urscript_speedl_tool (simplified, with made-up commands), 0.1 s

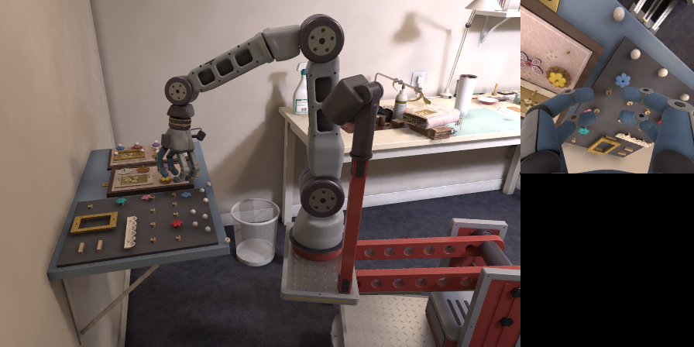R -240 505 986, -14 98 -15, 75 0 -67, 33, tips 18 -24 131, 18 25 131, -18 24 131, -18 -24 131. Base. Camera 1382, 0 44 90, 100 0 0

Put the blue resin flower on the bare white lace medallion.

speedl(in_tool([-0.018, 0.067, 0.066, -0.05, 0.04, -0.28]), a=5)
rq_move(187)
set_thumb([0.000, 0.000, 0.000])
set_index([0.000, 0.000, 0.000])
set_middle([0.000, 0.000, 0.000])
set_ring([0.000, 0.000, 0.000])
set_base([0.000, 0.000, 0.00])
